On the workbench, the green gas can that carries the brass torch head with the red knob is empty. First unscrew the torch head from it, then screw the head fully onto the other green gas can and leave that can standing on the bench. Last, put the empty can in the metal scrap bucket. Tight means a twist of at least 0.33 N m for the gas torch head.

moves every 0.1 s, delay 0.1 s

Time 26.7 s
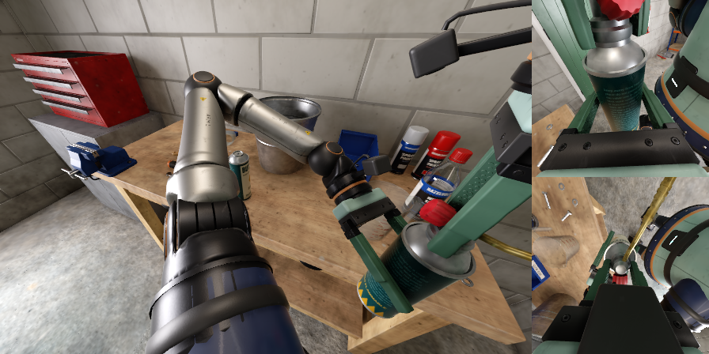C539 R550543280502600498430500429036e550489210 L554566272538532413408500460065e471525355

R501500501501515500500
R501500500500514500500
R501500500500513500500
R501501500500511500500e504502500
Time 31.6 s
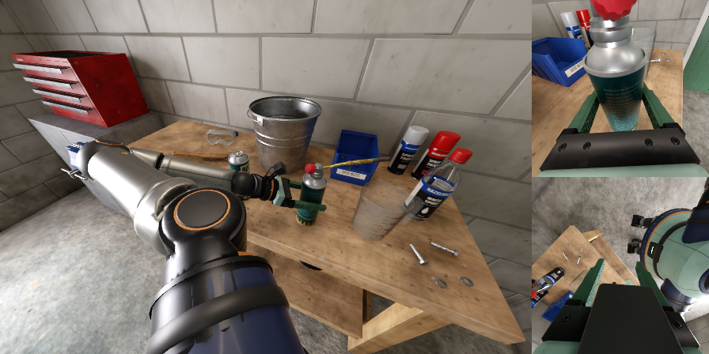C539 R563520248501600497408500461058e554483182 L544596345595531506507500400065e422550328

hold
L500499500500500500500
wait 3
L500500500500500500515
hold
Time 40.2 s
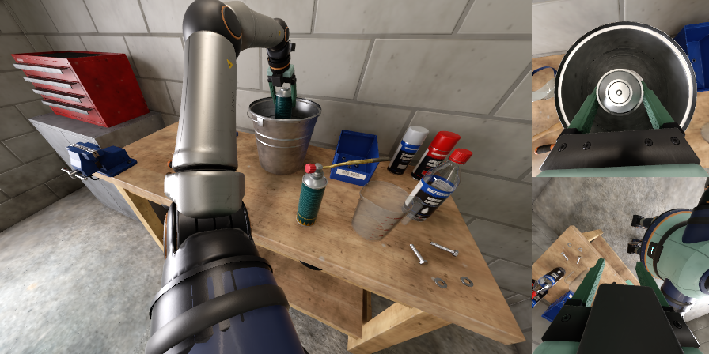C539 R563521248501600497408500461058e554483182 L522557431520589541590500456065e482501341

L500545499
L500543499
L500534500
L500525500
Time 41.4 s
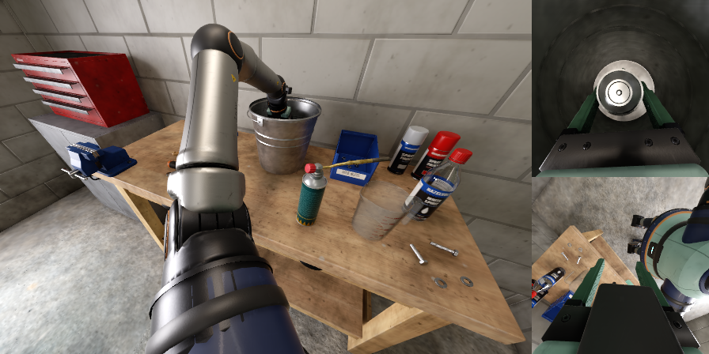C539 R563521248501600497408500461058e554483182 L523586431520589541590500456068e482507347

hold
L500498500
L500487500
L500473500
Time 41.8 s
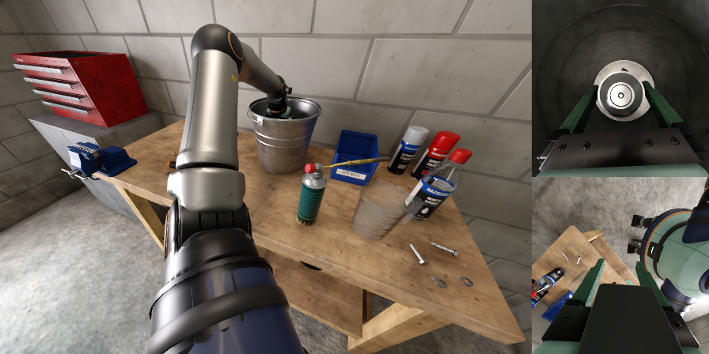C539 R563521248501600497408500461058e554483182 L522586431520589541590500456080e482507347

L500462499
L500455499
L500453500
L500452500
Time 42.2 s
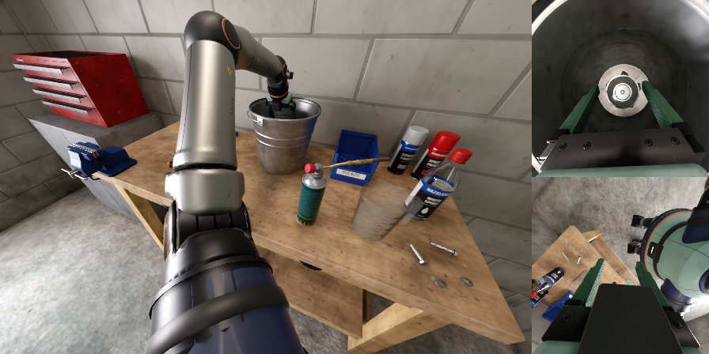C539 R563521248501600497408500461058e554483182 L523572431520589541590500456080e481503343

L499453500
L499455500
L500462499500503500500
L500472498500506500500
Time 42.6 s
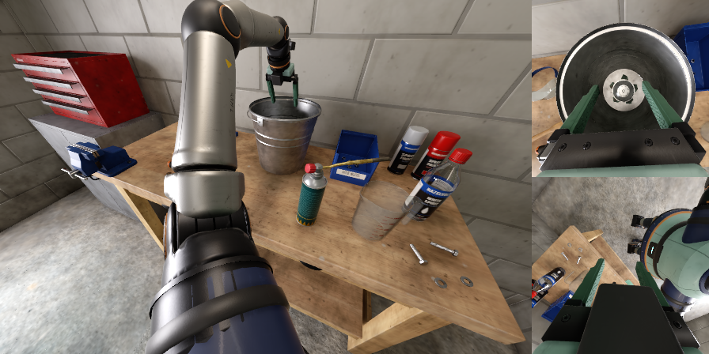C539 R563521248501600497408500461058e554483182 L522551431520589541590500456080e482500341

L499486499500505500500
L500496500
hold
hold
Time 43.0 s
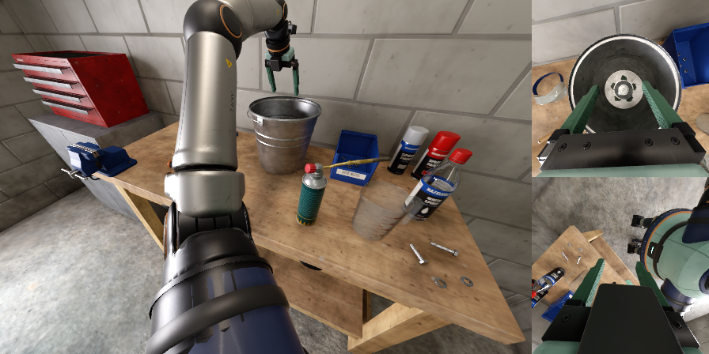C539 R563521248501600497408500461058e554483182 L522543431523589539587500450080e482501341

hold
hold
hold
hold
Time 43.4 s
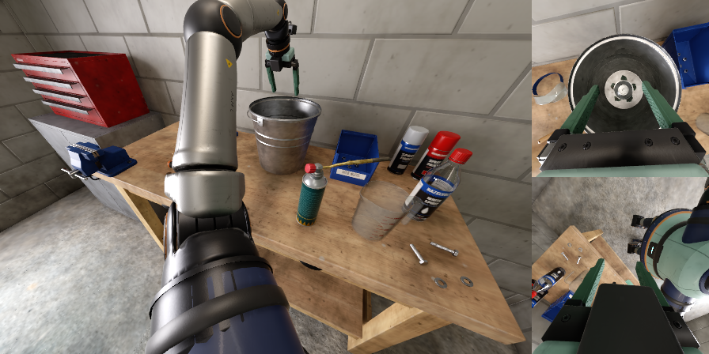C539 R563521248501600497408500461058e554483182 L522543431523589539587500450080e482501341

hold
hold
hold
hold
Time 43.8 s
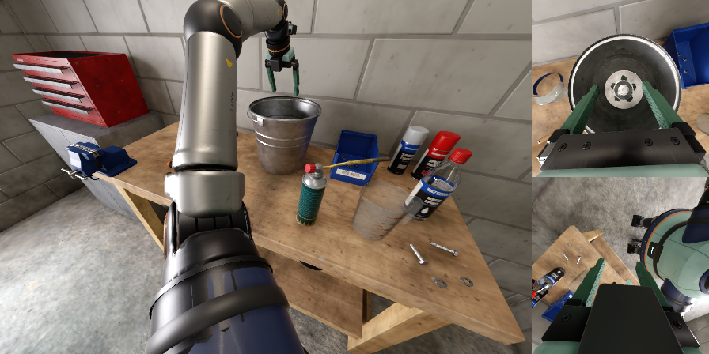C539 R563521248501600497408500461058e554483182 L522543431523589539587500450080e482501341

done
